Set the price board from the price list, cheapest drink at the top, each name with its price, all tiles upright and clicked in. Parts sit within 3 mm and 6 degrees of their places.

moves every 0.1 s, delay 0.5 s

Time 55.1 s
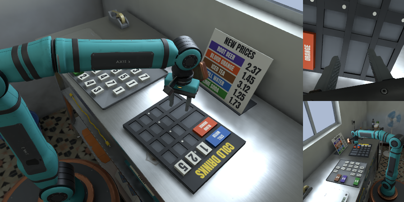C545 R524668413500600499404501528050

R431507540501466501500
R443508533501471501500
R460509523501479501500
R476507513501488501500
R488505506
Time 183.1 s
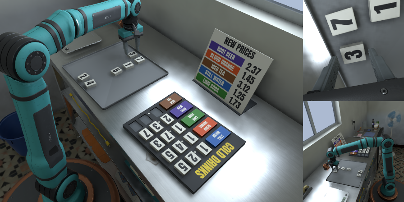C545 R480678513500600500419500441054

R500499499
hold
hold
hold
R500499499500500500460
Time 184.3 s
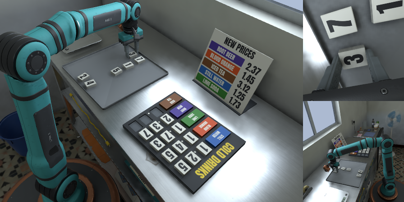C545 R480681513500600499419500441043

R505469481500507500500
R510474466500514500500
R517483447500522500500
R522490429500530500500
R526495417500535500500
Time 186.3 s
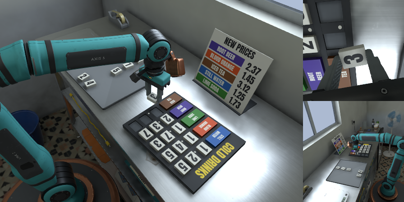C545 R509671419499600501428499569043

hold
R499499500
hold
R498499501
hold
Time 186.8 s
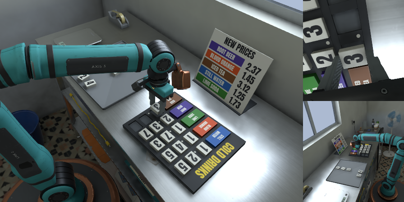C545 R511674414499600500433499574043

R498499501
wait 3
R499504499
R498508499
R498510499
R499510499
R499511499
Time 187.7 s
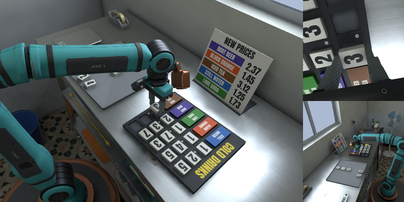C545 R510674414499600500433499574043

R499514499
R499514500
R499517500
R499518500500500500500
R499516500
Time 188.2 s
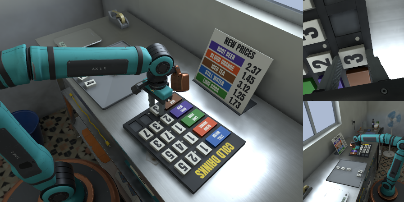C545 R510678414499600500433499574043

R499508500
R499500499
R499498499
hold
hold
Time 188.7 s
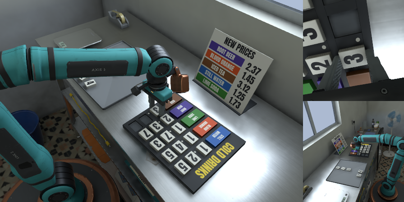C545 R510679414500600500433500574043

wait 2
R499498500500500500510
R499498500500500500507
R499497500
R499492499
R499486500
R497478503500498500500
R495475509500495500500
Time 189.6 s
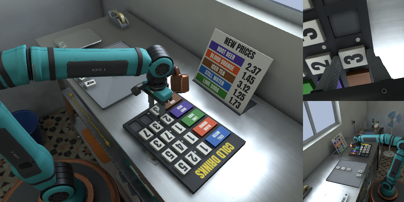C545 R510679414500600500433500574053

R489477522500488500500
R482483538500480500500
R474490557500470500500
R468494571500462500500
R463498579500458501500
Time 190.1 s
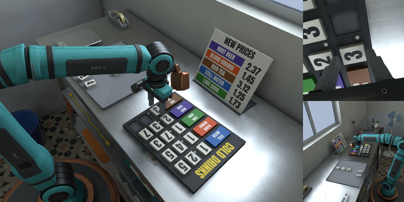C545 R510674415500600500432500573050

R462499582501456501500
R461500583501455501500
R462500583501455501500
R462503582501456501500
R464505579501458501500
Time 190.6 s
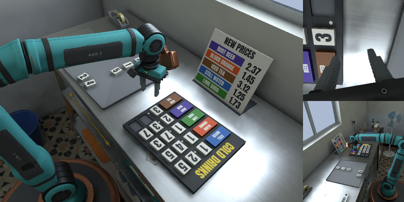C545 R501668436500600499409501541050

R468508567501464501500
R475509552501472501500
R484509533501482501500
R492506517501490500500
R497503506
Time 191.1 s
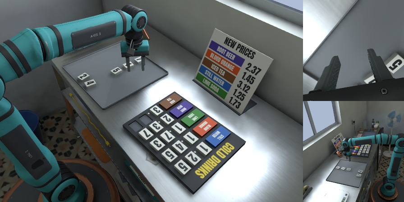C545 R485668472500600499403500476050

R499501501501499500500
hold
hold
hold
hold
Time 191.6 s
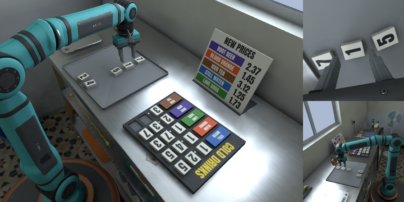C545 R477672490500600499417500445050

hold
R500498498
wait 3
R500507499500500500507
R500515499
R500521499
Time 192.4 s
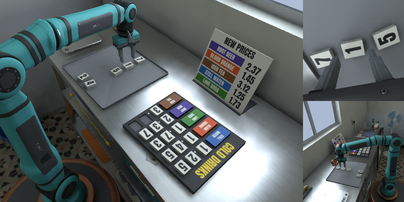C545 R477672490500600500417500445050

R500521499
R500515499
R500509499
hold
R499501499
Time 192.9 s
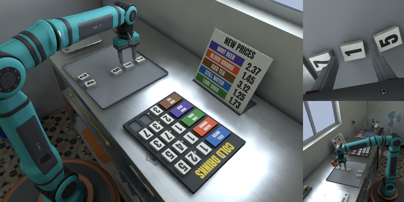C545 R477676490500600500417500445057

hold
hold
R500499499
R500499499500500500460
R500499499500500500460
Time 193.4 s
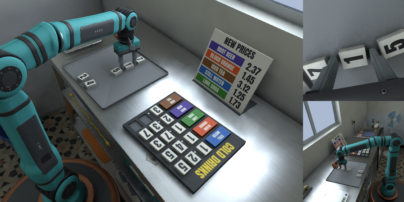C545 R477681490500600500417500445057

R500499499500500500460
R500499499500500500490
R500497499501500500490
R499490499501500500490
R499481498
R500473495500502500500
R502468489500505500500
R507471474500512500500
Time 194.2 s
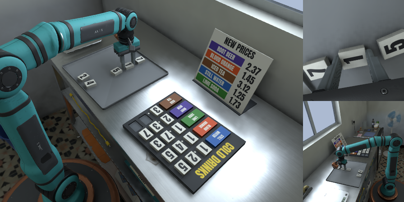C545 R477681490500600500417500445043

R512478456500520500500
R518487435500530500500
R521493419499538500500
R524497410499542500500
R525499407499544499500
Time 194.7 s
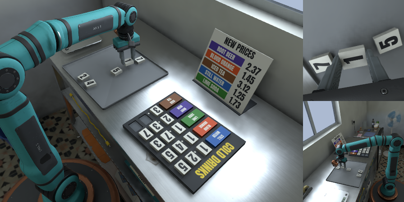C545 R478672488500600500415500448043

R524500408499543499500
R523500410498542499500
R522503414498540500500
R522506417498539500500
R520510425499535499500
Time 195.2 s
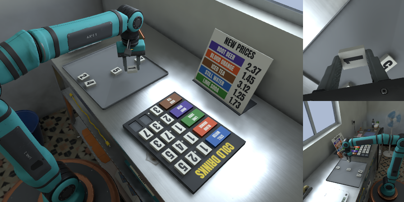C545 R486668457499600501400499495043

R517512436499530499500
R511512454498521499500
R507510473498512500500
R503507487499506500500
hold
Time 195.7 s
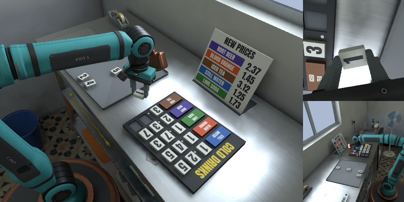C545 R496669420499600501416498555043

hold
hold
hold
hold
hold
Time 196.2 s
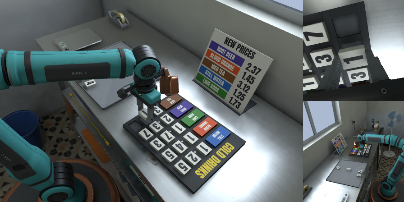C545 R500674404499600500433499574043

R499500501
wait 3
R499504499
R498509499500499500500
R498511499
R499511499
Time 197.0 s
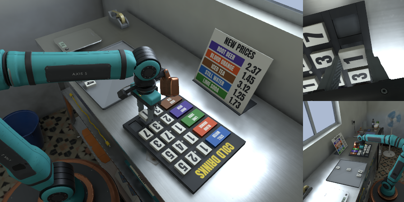C545 R500674405499600500433499574043

R499511499
R499513499
R499514499
R499516499
R499516499500500500500
R499515499
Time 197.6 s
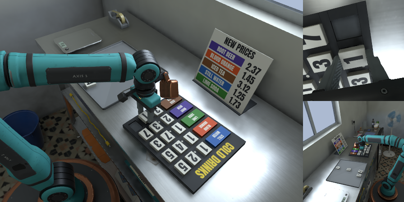C545 R500678404499600500432499573043

R499507499
R499500499
R499498499
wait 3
R499498499500500500510
R499498499500500500507
hold
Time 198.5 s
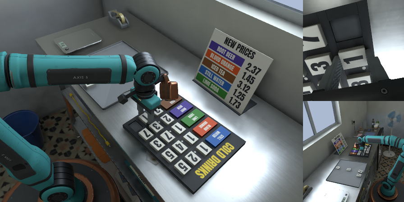C545 R500679405500600500432500573043

hold
R499495500
R499488500
R498480501500499500500
R496474503500497500500
R487475510500492500500
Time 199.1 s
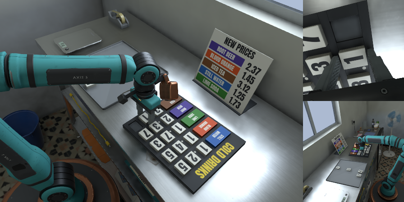C545 R500679404500600500432500573050

R475479520500484500500
R462486532500476500500
R452492541500469500500
R446497546501465500500
R444499547501463501500
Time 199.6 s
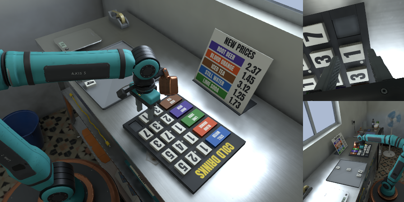C545 R498671406500600500430500571050

R445499546501463501500
R446500546501464501500
R447500545501465501500
R447500545501465501500
R447499545501465501500
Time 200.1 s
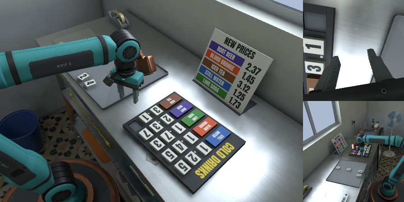C545 R479668423500600499406501533050

R446499546501465501500
R445501547501464501500
R444504548501463501500
R446507546501464501500
R453509540501469501500
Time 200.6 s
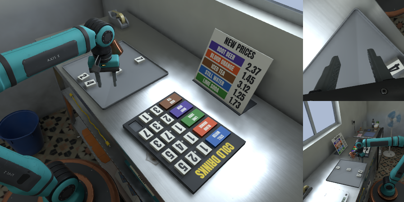C545 R456668443501600499402500480050

R464509530500477501500
R478508518500486501500
R489505509
R495502503501498501500
hold
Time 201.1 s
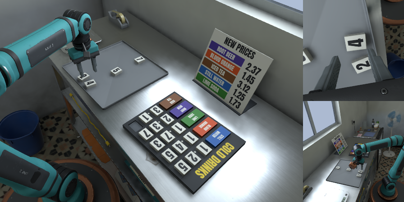C545 R434670463501600500426500433050

R499500499
hold
hold
hold
R500508500
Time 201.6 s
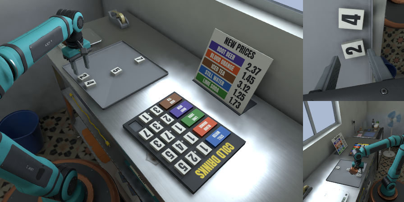C545 R428672468500600500435500424050

R500516500
R500521500
R500520500
R499515500
R499510499
hold
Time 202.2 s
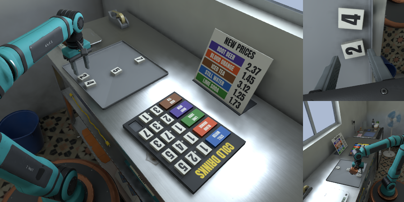C545 R428674468500600500435500424050

hold
hold
R500499500500500500460
R500499500500500500460
R500499500500500500490
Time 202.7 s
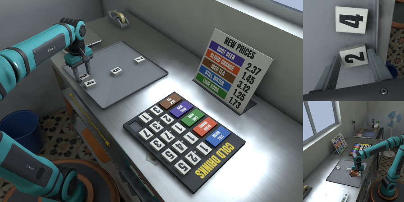C545 R428681468500600500435500424050

R499499499500500500490
R499498499500500500490
R499491499
R500482499
R502472496500502500500
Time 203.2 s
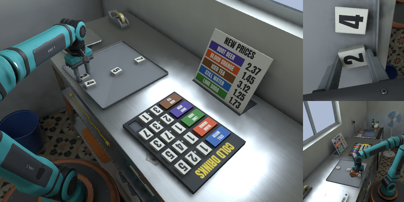C545 R428681468500600500435500424043

R506468492500505500500
R515471481500512500500
R526478470500520500500
R537487457500528499500
R544494449500534499500
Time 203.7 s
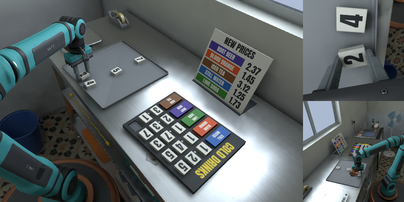C545 R428676468500600500434500425043

R546498446499535499500
R545500447499535499500
R543500449499534499500
R543500450499534499500
R543500450499533499500
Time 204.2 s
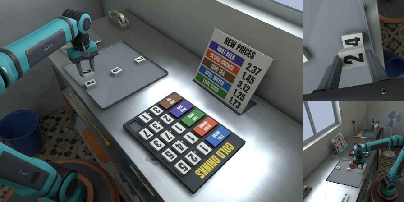C545 R440668455499600501414499449043

R543500450499533499500
R543500450499533499500
R543500450498533499500
R544502450498534499500
R545505449498534499500
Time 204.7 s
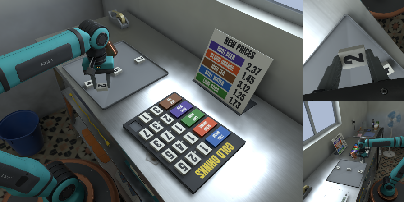C545 R459668432499600501400499498043

R544508450499533499500
R539511455499530499500
R531513463499524499500
R520512476499515499500
R510509487499508500500
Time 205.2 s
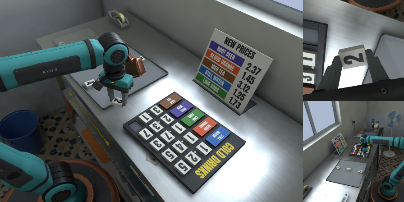C545 R478668411499600501412499548043

R504505495
hold
hold
hold
R499505499
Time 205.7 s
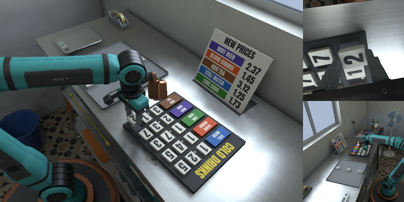C545 R490673397500600501432499573043

R499510499
R499512499
R500511499
R500512499500500499500
R499514500
R499514500
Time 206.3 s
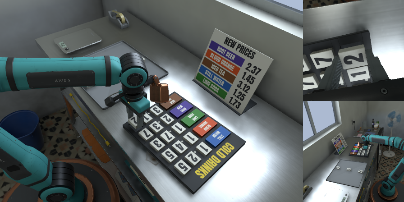C545 R491675396499600500432499574043

R499516499
R499517499
R499516499
R499508499
R499500499
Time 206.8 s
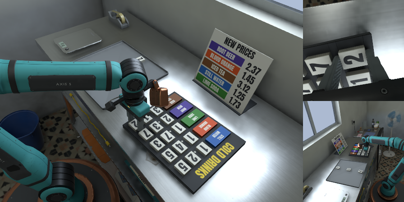C545 R491679396500600501433500574043

R499498499
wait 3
R499498499499500500510
R499498499499500500507
hold
hold
R500496500
R500491500
R499481500
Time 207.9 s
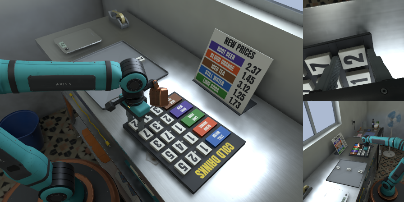C545 R491679396500600500433500574053

R499471499
R499471499
R499481499
hold
hold
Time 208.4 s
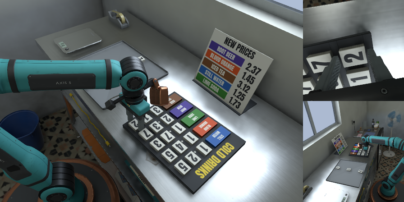C545 R491676396500600499433500574050

hold
R497494502501500500540
R494488506501500500540
R488477513500500500540
R483467519500500500539
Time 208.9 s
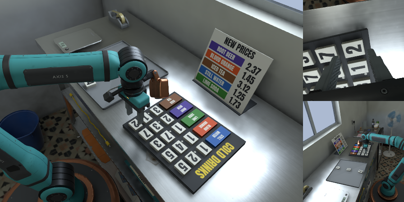C545 R491669396500600500433500574050

R477457524
R473450528
R471447530
R471446531
R474451529
R477456525
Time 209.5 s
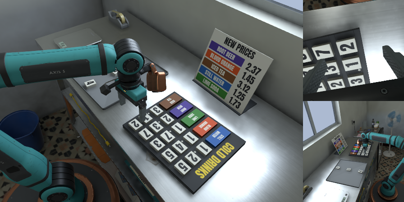C545 R486661401500600500433500574110

R483467519
R488477513
R493488507
hold
hold
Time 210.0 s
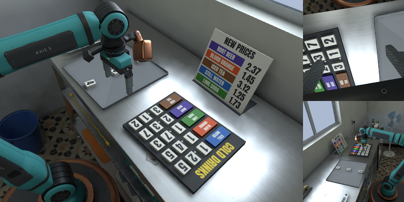C545 R475639414501600500433501574110

hold
hold
hold
hold
hold
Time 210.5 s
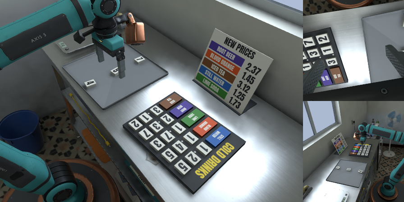C545 R471631419500600500433500574110

hold
hold
hold
hold
hold
